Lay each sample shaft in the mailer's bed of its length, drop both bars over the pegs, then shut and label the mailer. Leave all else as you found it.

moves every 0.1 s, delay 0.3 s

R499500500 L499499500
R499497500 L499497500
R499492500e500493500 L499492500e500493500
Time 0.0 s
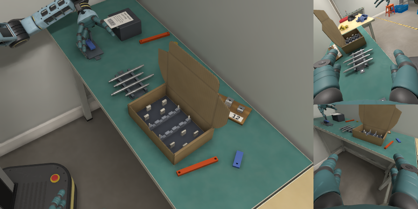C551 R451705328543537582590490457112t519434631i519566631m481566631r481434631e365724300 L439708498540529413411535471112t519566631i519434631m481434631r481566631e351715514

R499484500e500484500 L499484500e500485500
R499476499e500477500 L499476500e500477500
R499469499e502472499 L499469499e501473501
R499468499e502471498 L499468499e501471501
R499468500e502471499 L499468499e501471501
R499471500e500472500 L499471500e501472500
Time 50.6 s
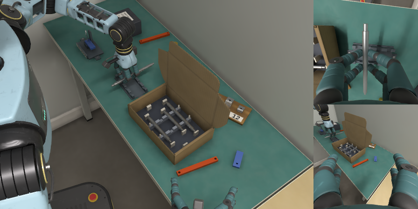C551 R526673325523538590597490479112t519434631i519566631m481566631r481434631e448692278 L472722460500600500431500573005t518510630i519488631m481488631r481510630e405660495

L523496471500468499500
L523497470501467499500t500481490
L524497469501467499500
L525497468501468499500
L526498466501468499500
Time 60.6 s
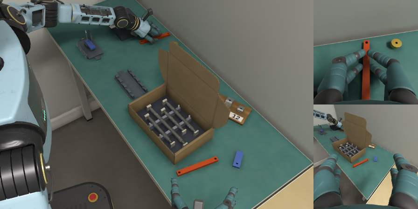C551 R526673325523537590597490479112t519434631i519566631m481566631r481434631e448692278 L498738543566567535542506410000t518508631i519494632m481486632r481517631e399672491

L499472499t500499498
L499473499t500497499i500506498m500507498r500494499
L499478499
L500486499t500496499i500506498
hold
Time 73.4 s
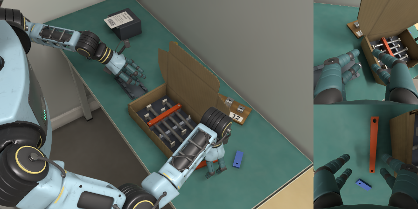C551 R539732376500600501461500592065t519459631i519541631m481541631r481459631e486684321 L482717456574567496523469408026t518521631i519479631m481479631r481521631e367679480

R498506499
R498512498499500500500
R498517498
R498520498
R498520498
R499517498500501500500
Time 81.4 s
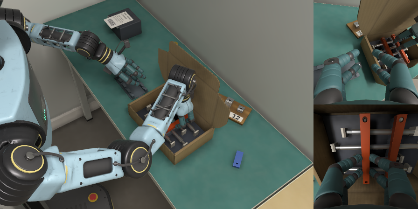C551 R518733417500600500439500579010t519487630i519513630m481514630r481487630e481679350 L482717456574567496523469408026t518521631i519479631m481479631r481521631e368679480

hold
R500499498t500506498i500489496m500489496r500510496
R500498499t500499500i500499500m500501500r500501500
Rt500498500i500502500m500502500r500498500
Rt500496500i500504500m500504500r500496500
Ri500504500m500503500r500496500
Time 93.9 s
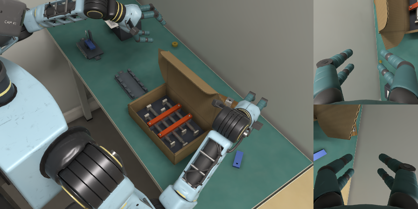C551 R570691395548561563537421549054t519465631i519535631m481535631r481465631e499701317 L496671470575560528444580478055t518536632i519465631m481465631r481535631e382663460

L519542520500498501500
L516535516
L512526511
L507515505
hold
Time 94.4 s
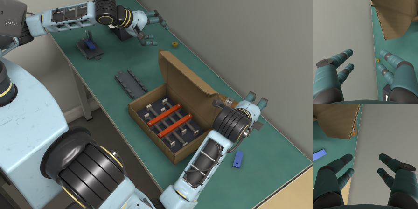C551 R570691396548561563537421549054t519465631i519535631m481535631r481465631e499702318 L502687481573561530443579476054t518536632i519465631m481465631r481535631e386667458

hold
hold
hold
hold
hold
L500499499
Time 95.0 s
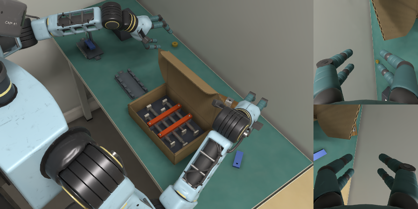C551 R570691395548561563537421549054t519465631i519535631m481535631r481465631e499702318 L504691483573561530444579476054t518536632i519465631m481465631r481535631e388668458

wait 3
R494500509 L502500494500499500500
R488501518 L504501487
R482501519 L504501481500499501500
R479501512 L500501479
R477500500 L493500479
R476500492 L486500480
R476501487 L481501481
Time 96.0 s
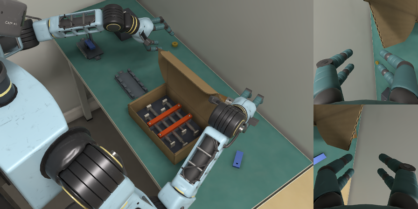C551 R566691400548562563537421549054t519465631i519535631m481535631r481465631e498702320 L505691479572562531443579476054t518536632i519465631m481465631r481535631e389669457

R475502487 L480502480
R474504489500500501500 L482504478t501499499
R473505492e479506492 L485505476
R472505496 L488505475t502498499
R472505499501500501500 L492505473e496504498
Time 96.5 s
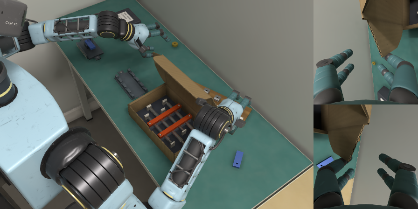C551 R557692397548561563536421549055t518464631i519535631m481535631r481465631e491705315 L499692471572562531443579476055t518536632i519465631m481465631r481535631e383671457

R473505504501499501500t501501499 L496505473499501499500
R474505508501498501500 L501505472499502500500
R476506512500495501500 L505505473499505500500
R478506513500491500500t501500500 L507506474500509500500
R479511508498486501500 L503511477499514502500t500500501
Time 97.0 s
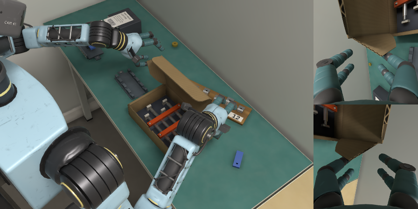C551 R547694396547562563536421550053t518466631i519535631m481535631r481465631e484706312 L496694461573562531443579477053t519534630i519465631m481465631r481535631e381673456

R479516502497481502500t501499501 L496516479499519503500
R480522496496478502500 L491521481499522505500t500501501
R481525494495476502500t500498501 L489525483499523505500
R482528493495476502500 L489528484499524506500
R484530493494476502500t500498500 L489530486499524506500t500502500
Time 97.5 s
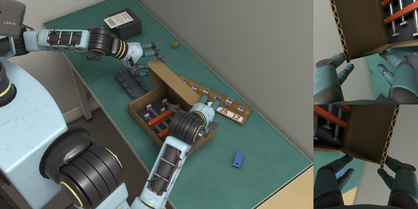C551 R537699399535564569528423557053t519466631i519535631m481535631r481465631e483706307 L496699451575564517438577486053t519533631i519464631m481465631r481535631e380673456

R488532491495478502500 L489532491500523505500
R493533488496480501500e506494485 L488532496500520504500
R499528486497485501500 L487527502500515502500
R503521487498489501500 L487521506500511501500
R507512493498493503500 L490513505
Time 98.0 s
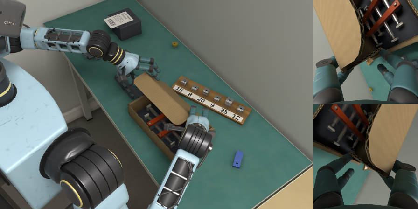C551 R530711396509570571509428569055t519464631i519536631m481535631r481465631e486703298 L492711445571570492431572508055t519535631i519464631m481465631r481535631e376671457

R512503502496494506500t500501500i500497500 Li500504499
R520496512494493511500i500496500 Li500506499
R528491519491492515500i500496500 L499501501t500499500i500509499
R533488522489491518500i500498500 Li500510499
R534486523488490519500i500499500 Li500511499
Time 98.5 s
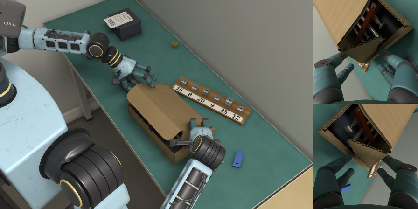C551 R532718393496572569501431572057t519464631i519537631m481535631r481465631e493701299 L488718446569570483432571517061t519536631i519459631m481465631r481535631e374671457

R534486524488490519500i500501500 Li500512499
R534486525488490519500 Li500513499
R531487530488491519500 Li500513499
R523488535489491518500 Li500514499
R503493544491493514500 Li500514499
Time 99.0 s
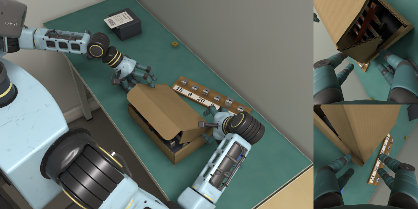C551 R546714403467577554507445583054t519465631i519535631m481535631r481465631e516691322 L489718447569570483431571516059t519535631i519460631m481465631r481535631e374671457

R482498551494495508500 Li500514499
R465503556496498503500 Li500514499
R457506556
R455509553 Li500513499
R457511548
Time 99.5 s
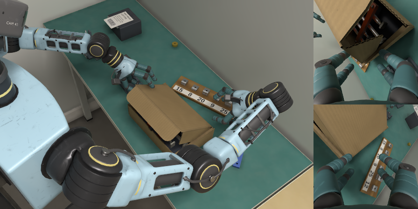C551 R549711419444573539508458590054t519465631i519535631m481535631r481465631e522673348 L489718447569570483431571516055t519535631i519464631m481465631r481535631e374671457

R465514536
R475516522
R485512510
R493507503501500500500 Li500510499
hold
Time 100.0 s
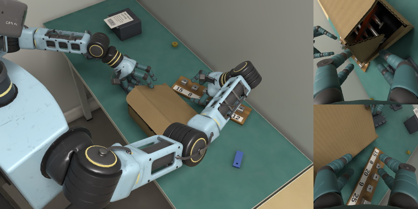C551 R532716439444574538507459591054t519465631i519535631m481535631r481465631e515673358 L489718447569570483431571516052t519535631i519466631m481465631r481535631e374671457

hold
Li500509498
Li500508498
R497500498
R496503496
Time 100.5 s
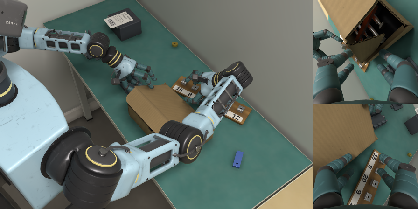C551 R530718441444574538507459591054t519465631i519535631m481535631r481465631e514673359 L489718447569570483431571516052t519535631i519467631m481465631r481535631e374671457

R494507495 Li500507499
R494509494500501500500
R495507495 L497496500501499500500
R496505496 L495490500501496500500i500506499
L489477498501492500500t500488500i500502500m500512500r500488500
L482464494500486500500t500496499i500504499m500505499r500494499
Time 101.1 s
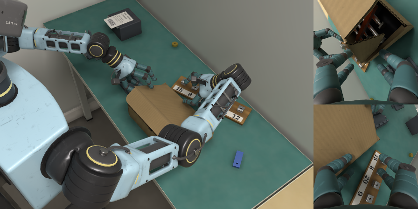C551 R528721440445574538508459591054t519465631i519535631m481535631r481465631e513677357 L489718447569571483431571516052t519535631i519467631m481465631r481535631e374671457

Rt499498500 L474454487500481500500t500491498i500511498m500513497r500486497
R498500499 L466451477500477499500t500487496i500522495m500520494r500480494
L466455468500476499500t500496500i500503501m500504500r500496500e482492499
L474462461500475499500t500501501i500498501e502501499
Rt500497501 L490473456500475499500t500503502i500493503m500494503e529515499
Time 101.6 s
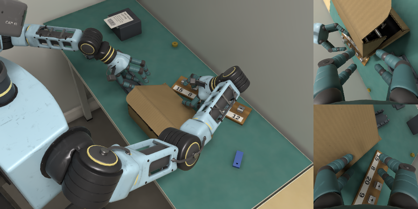C551 R528721439445574538508459591053t519466631i519535631m481535631r481465631e513677356 L482706445570571495429570505035t519527630i519475630m481475630r481525630e366667457

L509486452500475499500
L524496450500476499500
L533502449500477499500
Rt501496500 L536505448500478499500
L536506448501479499500
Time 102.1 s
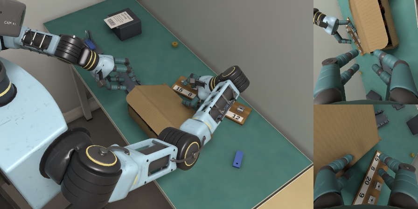C551 R528721439445574538508459591053t518466631i519535631m481535631r481465631e513677356 L476694429568571519432571481030t519523631i519477631m481477631r481522630e378673455

L532509455501482499500e568514457
L526513468501486499500e546508466
Rt500495500 L518518483e523505479
L512520495e507504490
L508520502499499500500e498504497
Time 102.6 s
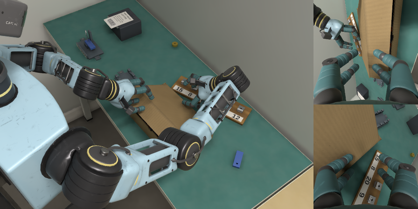C551 R528721439445574538508459591053t519466631i519535631m481535631r481465631e513677356 L491697410560570539442572462030t519523631i519477631m481477631r481523631e410683440

Rt500494501 L507520505e496503500
L506520506r500501501
L506521505
L504521504
Rt500495500 L502522502
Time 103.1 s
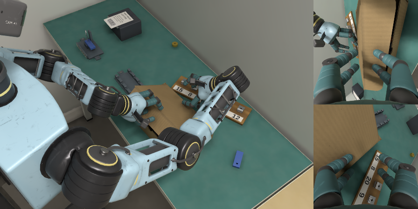C551 R528721439445574539508459591053t519466631i519535631m481535631r481465631e513677356 L496705408558570542444572458030t519523631i519477631m481477631r481522630e412684437

L500522501r500501501
L499522500
L498521499r500501501
Rt500503500i500494500m500494500r500504500 L497519499499501502500
Rt500511499i500486498m500486498r500513498 L496515499496500506500t500505501i500496500m500496500r500506501
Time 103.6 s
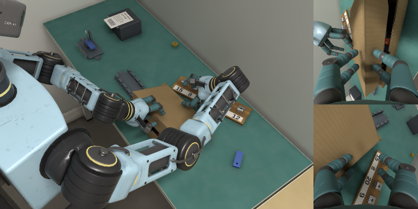C551 R528721439445574539508459591057t519462631i519535631m481535631r481466631e513677356 L497714409557570542444571458030t519523631i519477631m481477631r481523631e409687436

Rt500516497i500478495m500478495r500521495 L497508499491500512500t500506501r500506501
Rt500501500i500504500m500505500r500495501 L497505499489500515500t499506501r500506501e507496500
Rr500489502 L496505499488501516500
L495508497491501513500t500500499r500500499
Rm500507501 L495511496t500498499r500498499
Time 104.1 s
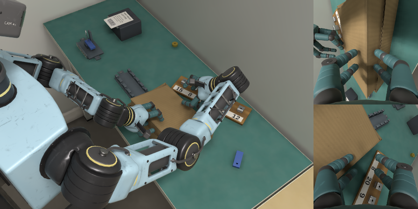C551 R528722439445574539508459591032t519472630i519521629m481521629r481479629e513677356 L496720408551577538438564454037t519527632i519474631m481474631r481528632e409688435

L495512497
L496509498499500501500i500502500
Lm500502500
Li500504500m500503500
hold
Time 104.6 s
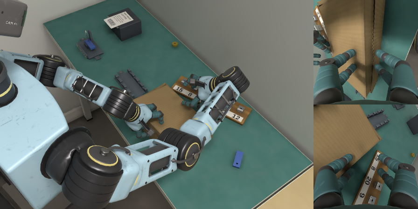C551 R528722439445574539508459591053t519465631i519534631m481535631r481466631e513677356 L494724407540587530430550449041t518527631i519470631m481471631r481528631e410688435

Li500505499m500504500
Rr500499500
L499501500i500506499m500505499
L498506499i500506499
L497511499i500506499m500505499
L497514499i500506499
L497514499m500505499
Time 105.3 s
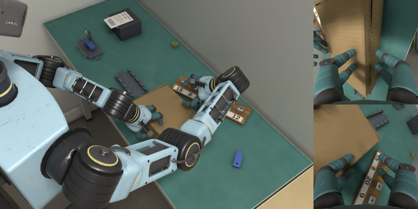C551 R528722439445574539508459591053t519465631i519534631m481535631r481466631e513677356 L494725407540587529430550449040t518527631i519472631m481472631r481528631e410688434

L498511499
Li500506499
R500495500r500499500 L498499500
R501490501 L498491500i500506499
R503483503 L498480500m500505500
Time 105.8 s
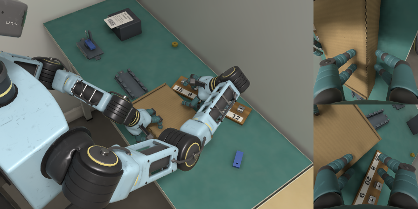C551 R528722439445574539508459591053t519465631i519534631m481535631r481466631e513677356 L494730407540587529430550449039t518527631i519472631m481472631r481528631e409689434

R504478504 L499472499i500501500m500501500
R504478504 L499472499i500497500m500498500
R503482503 L499478499m500496500
L499486500i500496500
hold
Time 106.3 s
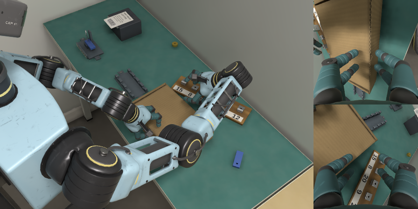C551 R530715441445574539508459591053t519465631i519534631m481535631r481465631e514674358 L494722407540587529430550449034t518527631i519477630m481476631r481527631e410688434

hold
hold
hold
R498491499 L499492500e503495503
R499484497501500499500t500506500i500494500m500494500r500506500 L498484503t500497500i500503500m500503500r500497500e503493506
R500483487506499493500t500512500i500488500m500488500r500512500 L492479519501500499500i500505500m500505500r500494499e492491515
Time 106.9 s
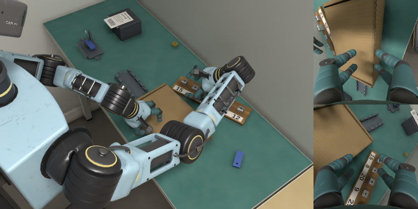C551 R530713441445574539508459591053t519465631i519534631m481535631r481465631e514673359 L494719407540587529430550449038t518527631i519473630m481473631r481527631e411687435

R500489476511498486500t500512500i500488500m500488500r500512500 L485481538502500498500i500503500m500503500r500497500e477491525
R499497465516497479500t500513500i500488500m500488500r500512500 L480486554502500497500t500496499i500506499m500506499r500493499e462490532
R498503459519497476500t500502500i500497500m500497500r500503500 L477490562502501496500t501500500i500499500m500499500r500500501e454489533
R498507456520496474500t500506498i500492498m500492498r500509498 L475493566502501496500i500499501m500499501e449487531
R499510456520496474500t500504500i500496500m500495500r500505500 L474494568503501496500t500501501m500498501
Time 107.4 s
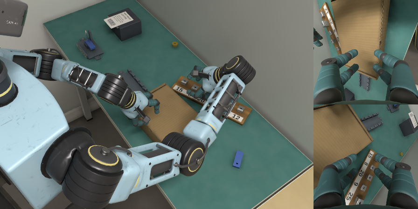C551 R532708435454576545501449586029t519478631i519523631m481523631r481476631e514682348 L490713417542586530431552450031t518524631i519477630m481477630r481523631e405684442

R499510458519496475500i500496500r500505500 L474495568503500496500
R499509461518497477500t500500501m500499500r500501500 L475495568503500497500r500501500
R499507468514497481500t500506498i500491497m500491497r500510497 L475495568503500497500
R499505477510498486500t500501500i500498500m500499500r500501500 L475494568503501496500
R500503487t500505498i500495498m500494498r500506498 L475494568503501496500
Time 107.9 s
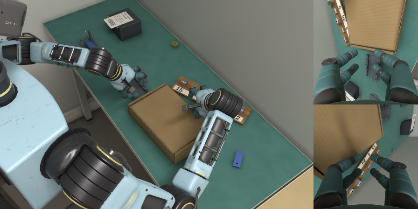C551 R532712419479572566476431568017t519484631i519517631m481517631r481483631e508697320 L480710445547582532433557452032t518524631i519476631m481476631r481523631e383678452

Rt500498501i500503502m500502502r500497502 L475495568503501496500e460475507
Rm500502501r500497501 L475495569503500496500
L475494568503500496500
L475494567503501496500
R499499499 L474494567503501496500
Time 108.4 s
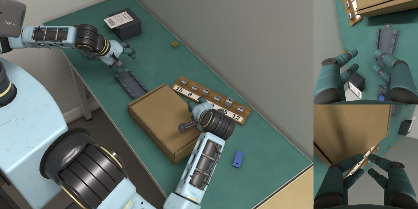C551 R533713413486568572466429561013t519486631i519514631m481514631r481486631e504699310 L470708473551579534435562455032t518524631i519476631m481476631r481524631e365669456

L475494567503501496500
L475494567503500496500
L475494567503500496500
L475494567503500496500
L475494567503501496500
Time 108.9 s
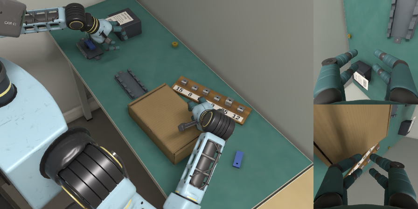C551 R533713413486568572466429561015t519485631i519516631m481515631r481484631e504699310 L460706501556574536438567458032t518524631i519476631m481476631r481524631e356662456

L475494567503501496500
L475495567503500497500
L476497564503500497500
L481510552503500497500
L486523537
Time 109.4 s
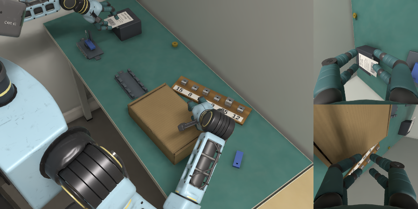C551 R533713413486569572466429562015t519485631i519516631m481515631r481484631e504699310 L449704530561570538442571462032t518524631i519476631m481476631r481524631e359661457

L493530520
L497528507
L500519500
hold
hold
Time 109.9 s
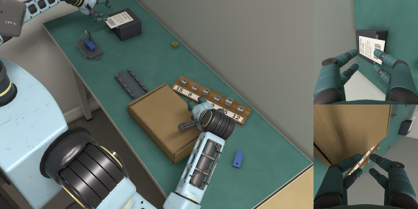C551 R533713413486569571466429562015t519485631i519516631m481515631r481484631e504699310 L443712546563567539444574463032t518524631i519476631m481476631r481524631e370665458

hold
hold
hold
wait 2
R500500498 L500499498
hold
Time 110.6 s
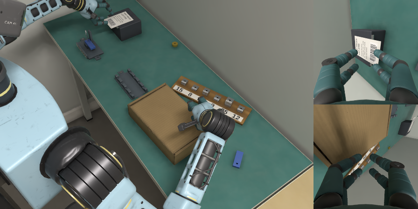C551 R533713413486569572466429562015t519485631i519516631m481515631r481484631e504699310 L443714546562567540443574463032t518524631i519476631m481476631r481524631e371666458

R501500498 L500499498
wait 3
L500503497501500500500
L500508496
L499514496
L499517497
L500518498
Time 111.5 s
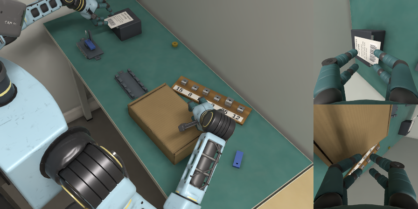C551 R533713413486569572466429562015t519485631i519516631m481515631r481484631e504699310 L444715545562567540443574464032t518524631i519476631m481476631r481524631e370667458

L501517498
L502514500
L504510501t500499500i500502500m500501500r500498500
L505507502t500495499i500507498m500507498r500492498
L505505501t500499500i500501500m500501500r500498500
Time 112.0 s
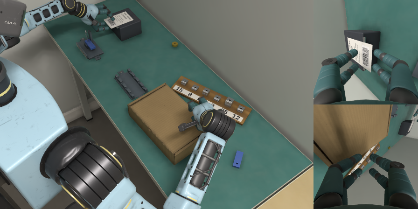C551 R533713413486569571466429562015t519485631i519516631m481515631r481484631e504699310 L444723545562567540443574464032t518524631i519476631m481476631r481524631e373669457

Lt500494499i500508498m500508498r500492498
Lt500500501i500499501m500499501r500502501
R499499499 L500499499t500501500r500502500
Lt500496500i500503501m500503501r500497501
hold
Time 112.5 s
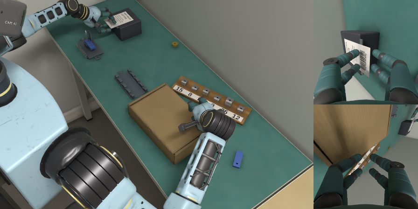C551 R533713413486569572466429562015t519485631i519516631m481515631r481484631e504699310 L445725546562567540443574464024t518520631i519480631m481480631r481520631e377670457

Li500505500m500505500
L500499499t500495500i500505500m500505500r500495500
Lt500496500i500505500m500505500r500494500
Lt500496500i500505500m500505500r500494500
Lt500495500i500505500m500505500r500494500
Li500505500m500505500r500494500
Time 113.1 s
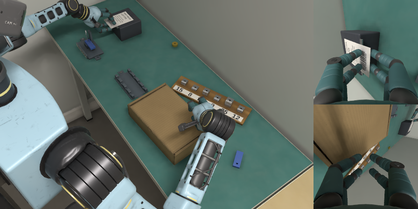C551 R533713413486569572466429562015t519485631i519516631m481515631r481484631e504699310 L446725546562567540443574464011t518513631i519486631m481486631r481514631e378670457

Lt500496500i500503500m500503500r500494500
Lt500495500i500500499m500500499r500499500
Lt500496500i500503499m500502499r500498499
Lt500496498i500510496m500510496r500491496
Lt500492495i500518492m500518492r500484492
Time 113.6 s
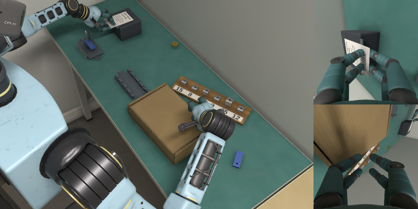C551 R533713413486568572466429561015t519485631i519516631m481515631r481484631e504699310 L445725546562567540444574464004t518509631i519488632m481489632r481508632e378670457

Lt500489493i500522489m500522489r500480489
Lr500482490
Lt500491496m500520490
L499501498
Lr500484491
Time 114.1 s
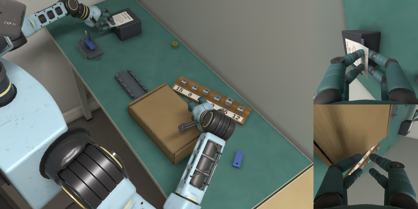C551 R533713413486568572466429561015t519485631i519516631m481515631r481484631e504699310 L446724546563567541444575464000t518505629i519491631m481491631r481504630e378670457

L499501498
hold
hold
L499500498
hold
hold
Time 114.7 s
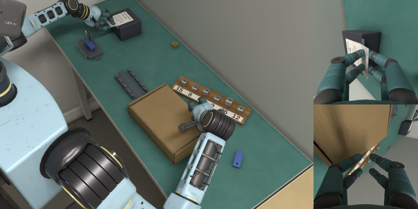C551 R533713413486568572466429562015t519485631i519516631m481515631r481484631e504699310 L446724546563566541444575464000t518505629i519491631m481491631r481504630e378670457

L499499498
L499494498
L499488498
L498480498e490490504
L498472497
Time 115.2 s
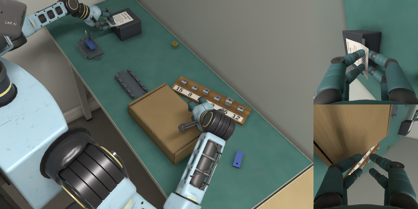C551 R533713413486569572466429562015t519485631i519516631m481515631r481484631e504699310 L446724547563567540444575464000t518505629i519492631m481492630r481504630e377670457

L497463497
L499459498
L500463499t500494497m500519490r500486493
L501471499
L500482499
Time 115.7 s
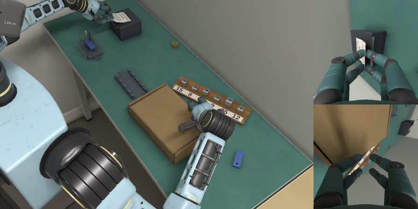C551 R533713413486569572466429561015t519485631i519516631m481515631r481484631e504699310 L445712546562567540444574464000t518504629i519493630m481492630r481503629e371665459

hold
hold
hold
L500499498
hold
